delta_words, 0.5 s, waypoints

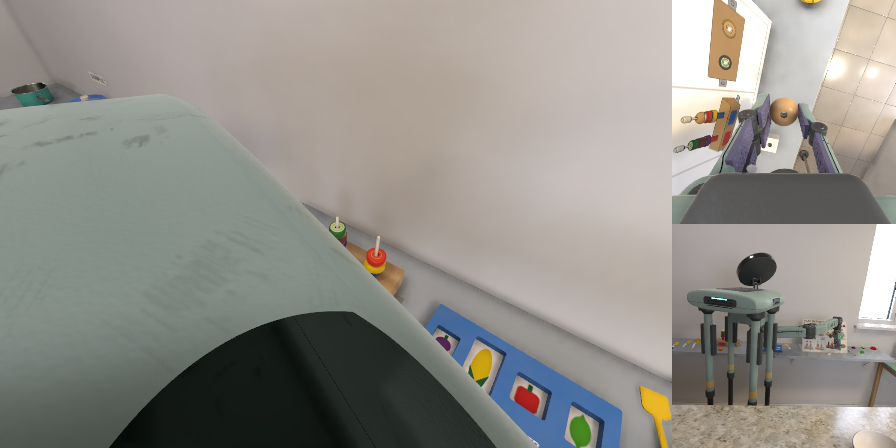R 746 477 -273, 22 97 -8, -35 0 -94, 35. Base. Camera 551, 0 70 71, 100 0 0

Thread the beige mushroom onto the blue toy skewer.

R left 86 up 27 away 90 ccw 2 close 35 B500500500
